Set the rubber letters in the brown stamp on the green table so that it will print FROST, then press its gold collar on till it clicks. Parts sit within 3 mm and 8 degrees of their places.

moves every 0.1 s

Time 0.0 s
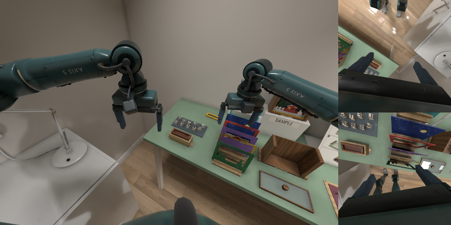C538 R568589341500600499599500489110e611548282 L478574321501600501400501510110e406530302

hold
B501499499
B505495495
B510490490
B515485485
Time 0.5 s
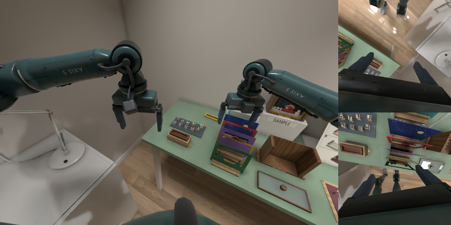C538 R568589341500600500599500489110e611548282 L478574321501600501400501510110e406530303

B520481481
B524476477
B528472473
B531469469
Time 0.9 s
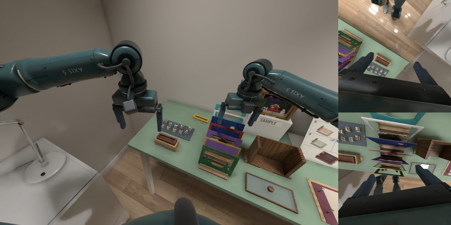C538 R568589341500600500599500489110e611548282 L478574321501600501400501510110e406530303

B534466466
B536463464
B538462462
B539461461
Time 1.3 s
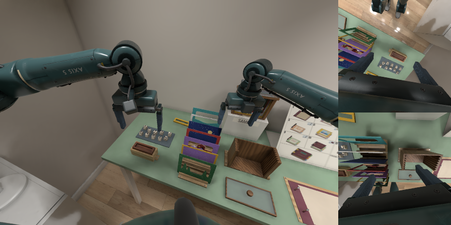C538 R568589341500600500599500489110e611548282 L478574321501600501400501510110e406530302

B539460460
B539460461
B538461462
B536463464
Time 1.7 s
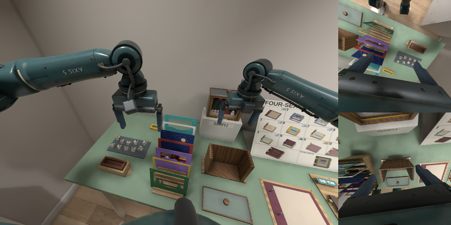C538 R567589341500600499599500489110e611548281 L478574321500600500400500510110e405530302

B534465465
B532468468
B529471471
B526475475
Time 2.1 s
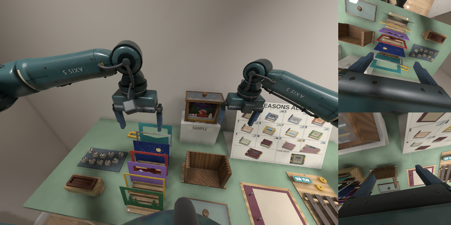C538 R567589341500600499599500489110e611548281 L478574321500600500400500510110e405530302

B521479479
B517483483
B512488488
B507494493
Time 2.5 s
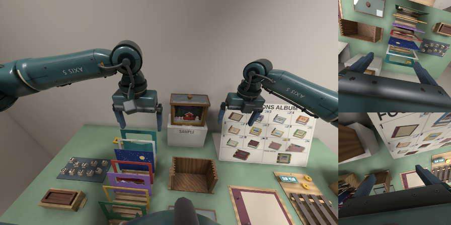C538 R567589341500600499599500489110e610548281 L478574321500600500400500510110e405530302

hold
hold
hold
hold
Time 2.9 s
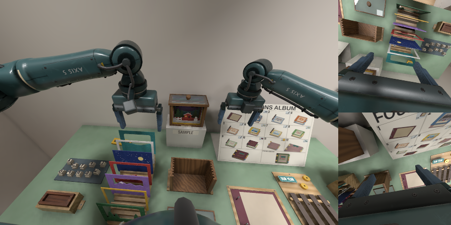C538 R568589341500600499599500489110e611548282 L478574321501600501400501510110e406530303

hold
hold
hold
L492500501500493500460
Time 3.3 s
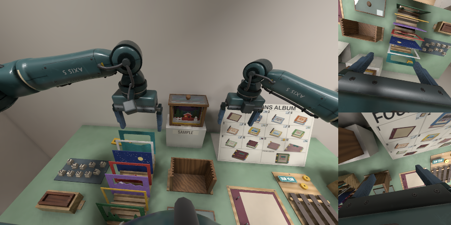C538 R568589341500600499599500489110e611548282 L478574321501600501400501509110e406530302

L483500502500485500460
L474500503500474500460
L469500503500466500460
L468500503500462500460
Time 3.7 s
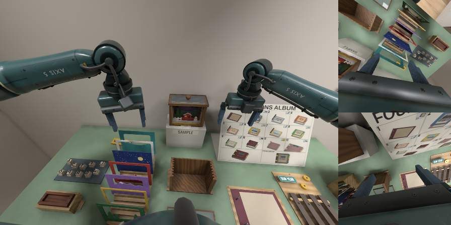C538 R568589341500600499599500489110e611548282 L466574322501600501405501469074e398531297

L470501504500461500460
L473501504500460501460
L474502503500460501463e483500484
L476502502500461500500e485498484
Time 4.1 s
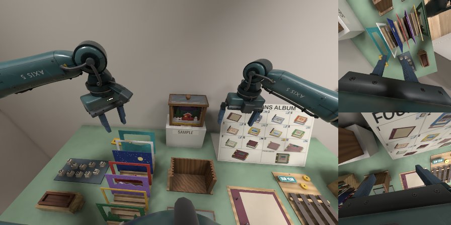C538 R567589341500600499599500489110e611548282 L455574323500600501438500422038e390531290

L477502502500461500500
L478502503500461500500
L478503503500461500500
L478504503500461500500
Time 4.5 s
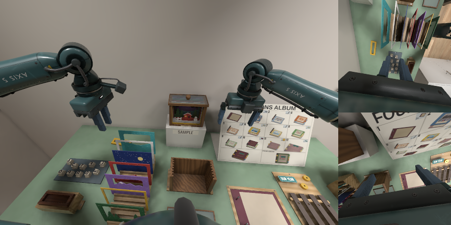C538 R568589341500600499599500489110e611548282 L445575324500600501490501401024e384532284

L479504502500460500500
L480505502499460500500
L480505503499461501500
L480506503500461501500
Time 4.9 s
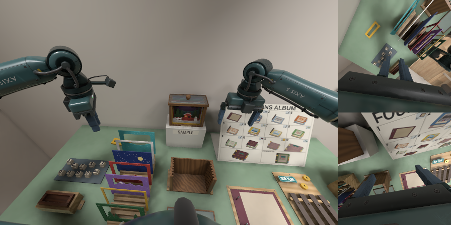C538 R568589341500600499599500489110e611548282 L436577325500600500546500411024e380534279

L481506502500461500500e492500487
L481507502500460500500
L481508503500460500500
L482510502500461500500
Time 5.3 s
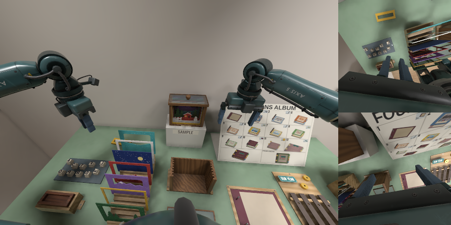C538 R568589341500600499599500489110e611548282 L428581326500600500587500451024e377535274

L482511502500461501500
L482512502500461501500
L483513502500460500500
L484514502500460500500
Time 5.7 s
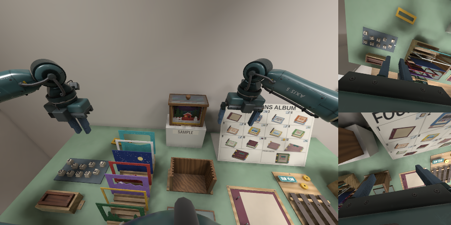C538 R568589341500600499599500489110e611548282 L421586327500600500600500506024e374537269

L484515502500461500500
L485517502500461500500
L485520502500461500500e497502492
L486522502500461501500
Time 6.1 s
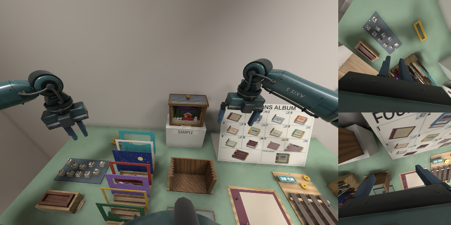C538 R567589341500600499599500489110e611548282 L414594328500600500581500559024e373539266

L487523502500460501500
L488526501500460500500
L489529501500461500500
L490535501500463500500
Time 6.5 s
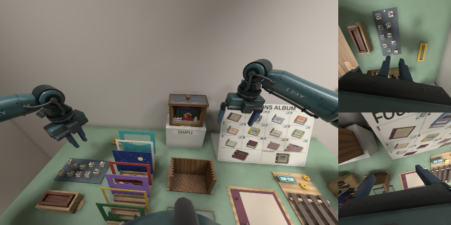C538 R568589341500600499599500489110e611548282 L409605328500600500536500593024e372542264

L491540502500467500500
L493544501500480500500
L495544501500492500500
L498534500
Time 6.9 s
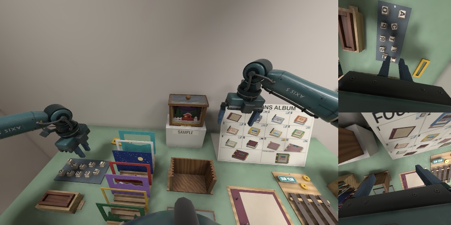C538 R568589341500600499599500489110e611548282 L407621328500600500512500599024e372545265

L499522500e502500506
L500511500e502500504
L500504500e501501502
hold
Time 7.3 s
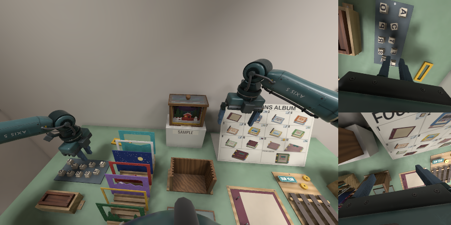C538 R568589341500600499599500489110e611548282 L406628328500600500512500599024e373546267

L500500500
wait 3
L500505500
L499511499500501500500
L498519498
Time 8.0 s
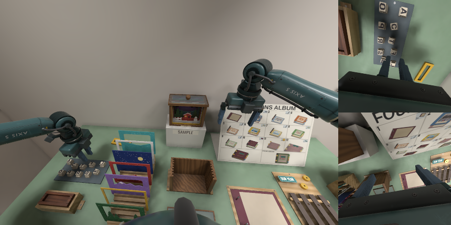C538 R568589341500600499599500489110e611548282 L406630328500600500513500599024e373546267

L498524498500502500500
L498522499
L499517500
L500514500
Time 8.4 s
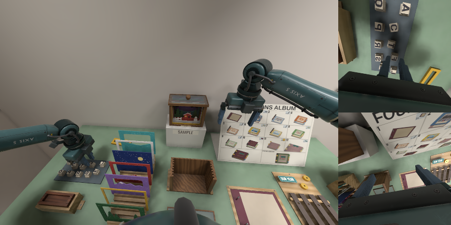C538 R568589341500600499599500489110e611548282 L406639328500600500515500599024e374549269

L500513500500500500485
L500509500
L500505500
L500501500
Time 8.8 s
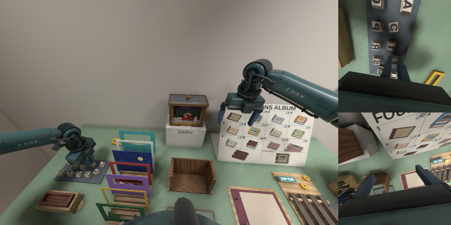C538 R567589341500600499599500489110e611548282 L406642328500600500515500599015e375550271

L500500500
hold
hold
hold
L500492500
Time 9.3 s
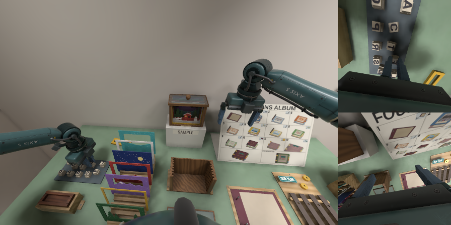C538 R568589341500600499599500489110e611548282 L406642328500600500515500599014e375550271

L500482498
L500469491
L499462481
L498464467500498500500
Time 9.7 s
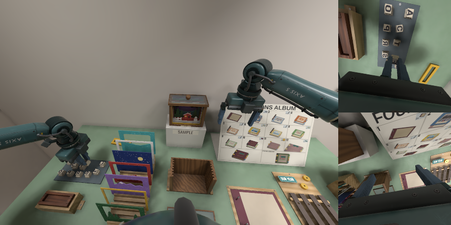C538 R568589341500600499599500489110e611548282 L406631324500600500515500599014e372546264

L497470455500497500500
L497479448499497500500
L497486446499497499500
L497494447499497499500e496495448
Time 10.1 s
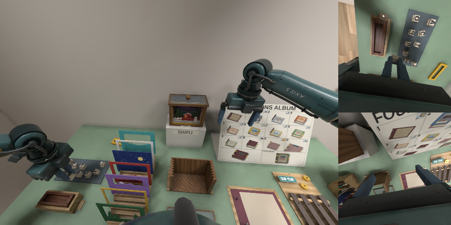C538 R568589341500600499599500489110e611548282 L404621301500600501510499600014e367543243

Re500501499 L497500452e500498452
L498506465499499500500
L500508481
L500508492
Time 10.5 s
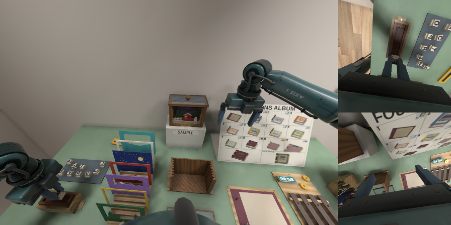C538 R568590341500600499599500489110e611549282 L403623288500600500508500600014e367542228

L500504498
L499502499
hold
L500500500
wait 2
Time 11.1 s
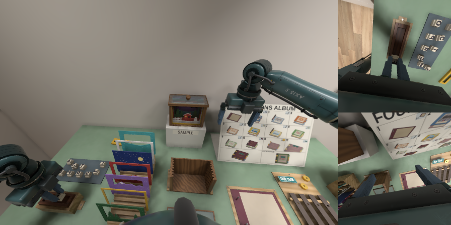C538 R567590341500600499599500489110e611549282 L403624288500600500508500600014e367542228

L500504501501499501500
L500508502501499502500
L500510502501499502500
L500511501
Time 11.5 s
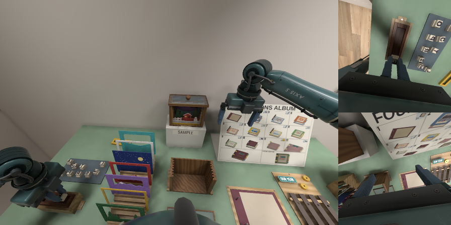C538 R567590341500600499599500489110e611549282 L403627289498600501507499600014e367542230

L500512500
L501511500
L500509500
L500507500
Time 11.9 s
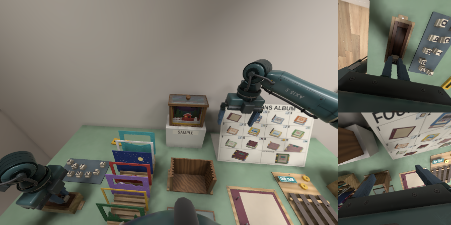C538 R567590341500600499599500489110e611549282 L403632289498600501507499600014e367542233

L500505500
L501503500500500500510
hold
hold
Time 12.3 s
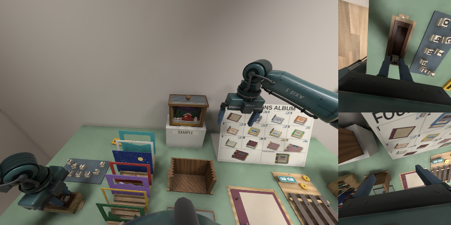C538 R568590341500600499599500489110e611549282 L404633289498600501507499600024e367542234

hold
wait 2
L500493500
L499485503
L495482517
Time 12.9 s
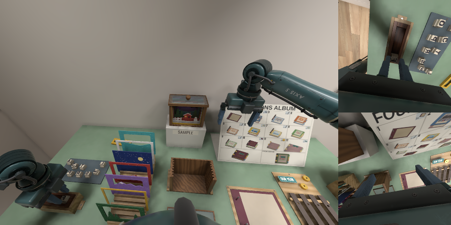C538 R568590341500600499599500489110e611549282 L403629290498600501507499600024e367542233

L491485532
L488494545500501500500
L487505549
L488515545
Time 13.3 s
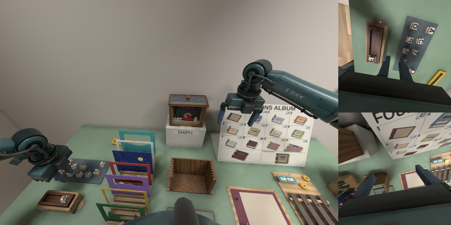C538 R567590341500600499599500489110e611549282 L399627306498600501508499600024e367543244

L490521537
L493520523
L496516511
L498510503
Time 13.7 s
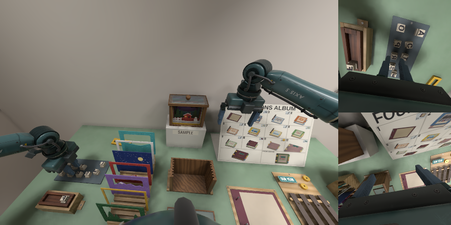C538 R568590341500600499599500489110e611549282 L396635316498600501508499600024e369545255

hold
L500501500
hold
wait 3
L500507499
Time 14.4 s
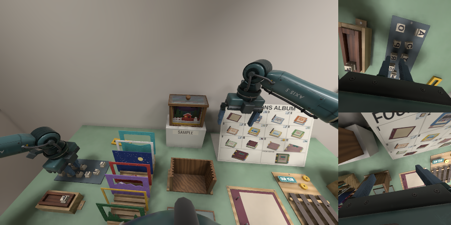C538 R568590341500600499599500489110e611549282 L396636317498600501508499600024e369546256

L500514498
L500516498
L500513499500499500485
L500509500
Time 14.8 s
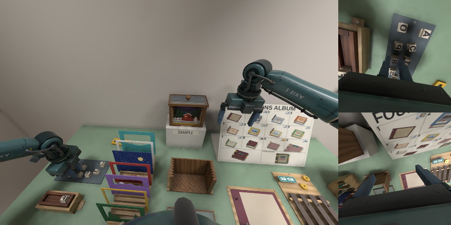C538 R568590341500600499599500489110e611549282 L396641316498600501508499600024e370547258

hold
hold
hold
hold
L500495500
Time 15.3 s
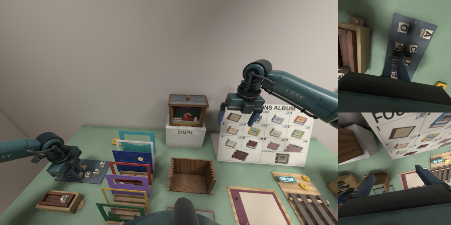C538 R567590341500600500599500489110e611549282 L396642316498600501507499600014e370547258

L500488500
L500476497
L501467492
L502464481
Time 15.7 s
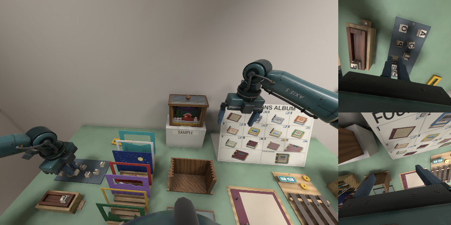C538 R568590341500600499599500489110e611549282 L396631314498600501507499600014e369545253

L502467471
L503474462e496496457
L503482458e498499455
Re500502499 L503493459e500500458
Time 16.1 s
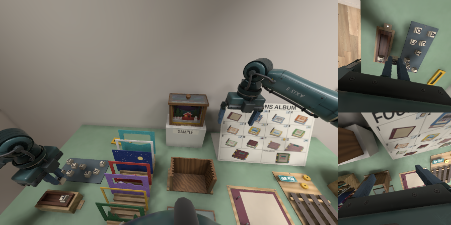C538 R568589341500600499599500489110e611548282 L397621300498600502507499600014e367542236

L503501465
L503506477
L501508487
L500507495
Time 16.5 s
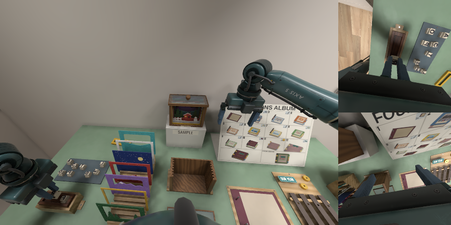C538 R567590341500600499599500489110e611549282 L398623289498600501507499600014e367542226

hold
L500502500
hold
hold
hold
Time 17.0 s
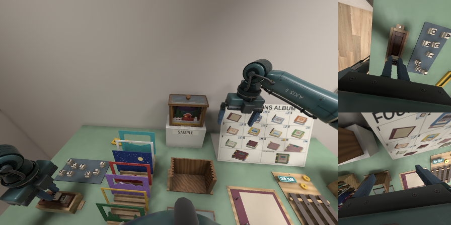C538 R567589341500600499599500489110e611549282 L398624289498600501507499600014e367542226

hold
L500502500
L500504500
L500508500
L500511500
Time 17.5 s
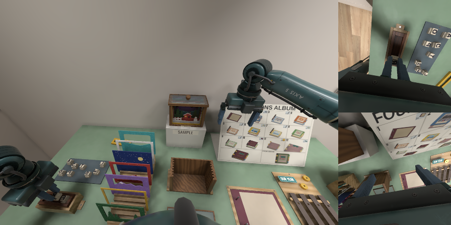C538 R567589341500600499599500489110e611549282 L398626289498600501507499600014e367542227

L501512500
L501511500
L501509500
L500507500
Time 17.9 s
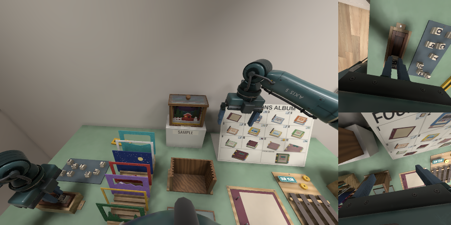C538 R568589341500600499599500489110e611549282 L398631289498600501507499600014e367542230

L500504500
L500503500500500499510
hold
hold
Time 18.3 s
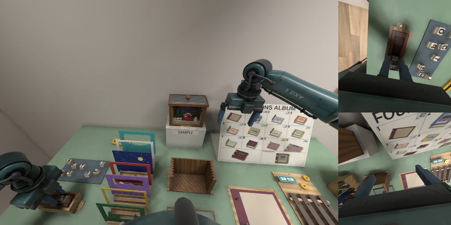C538 R568589341500600499599500489110e611549282 L398632289498600501507499600024e367542231

hold
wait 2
L500493500
L499486502
L491483512
